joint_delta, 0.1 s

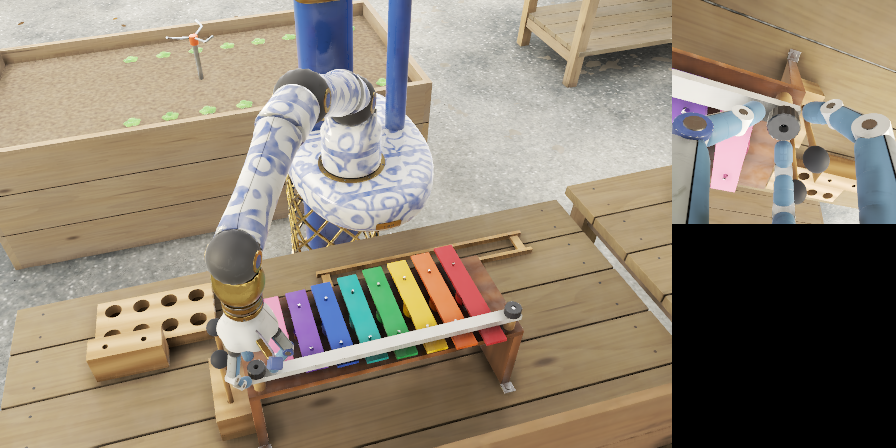R joints 32 54 3 53 -2 73 72, 585 -316 222, 0 0 -100, -21 -98 0, 39, tips 0 -27 147, 23 14 146, -24 13 146. Torso joints 540. Base. Camera 1171 -316 1040, -72 18 -67, 26 96 -3

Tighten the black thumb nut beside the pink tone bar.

R522501548502459500244500t500500500i500500500m500501500 B500500500
